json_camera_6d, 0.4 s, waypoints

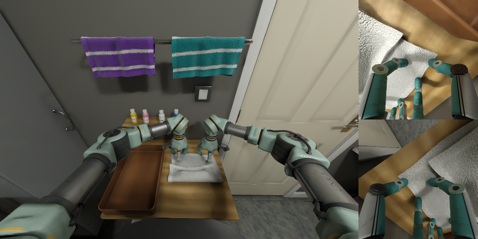R 159 215 701, -1 81 58, -87 28 -40, 50, tips 0 -33 147, 29 16 147, -28 16 147. L -1 211 708, 0 82 58, -86 -30 42, 49, tips 0 33 146, 28 -16 147, -28 -16 147. Base. Head 0 35. Camera 598, 0 -82 -58
{"right": {"position": [0.159, 0.215, 0.701], "rotation": [0.491, 0.509, -0.707, -0.871, 0.281, -0.402], "gripper": 0.050, "thumb": [0.000, -0.033, 0.147], "index": [0.029, 0.016, 0.147], "middle": [-0.028, 0.016, 0.147]}, "left": {"position": [-0.001, 0.211, 0.708], "rotation": [-0.515, 0.496, -0.699, -0.857, -0.297, 0.420], "gripper": 0.049, "thumb": [0.000, 0.033, 0.146], "index": [0.028, -0.016, 0.147], "middle": [-0.028, -0.016, 0.147]}, "base": [0.000, 0.000, 0.000], "head": [0.000, 0.610]}

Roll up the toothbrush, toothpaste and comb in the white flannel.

{"right": {"position": [0.160, 0.217, 0.703], "rotation": [0.491, 0.509, -0.707, -0.871, 0.281, -0.402], "gripper": 0.048, "thumb": [0.000, -0.031, 0.147], "index": [0.027, 0.015, 0.147], "middle": [-0.026, 0.015, 0.147]}, "left": {"position": [-0.002, 0.214, 0.709], "rotation": [-0.514, 0.497, -0.699, -0.858, -0.298, 0.419], "gripper": 0.048, "thumb": [0.000, 0.030, 0.146], "index": [0.026, -0.015, 0.147], "middle": [-0.027, -0.016, 0.146]}, "base": [0.000, 0.000, 0.000], "head": [-0.002, 0.610]}
